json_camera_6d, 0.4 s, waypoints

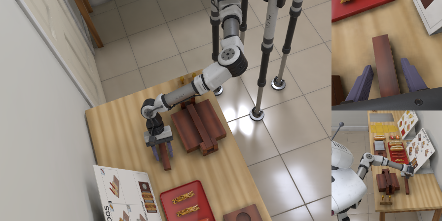R -6 187 1535, 25 87 43, -97 26 3, 50. Base. Camera 1456, -14 -45 -88
{"arm": {"position": [-0.006, 0.187, 1.535], "rotation": [0.085, 0.423, -0.902, -0.966, 0.258, 0.030], "gripper": 0.050}, "base": [0.000, 0.000, 0.000]}

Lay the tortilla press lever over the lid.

{"arm": {"position": [-0.005, 0.188, 1.537], "rotation": [0.086, 0.422, -0.902, -0.966, 0.258, 0.029], "gripper": 0.010}, "base": [0.000, 0.000, 0.000]}
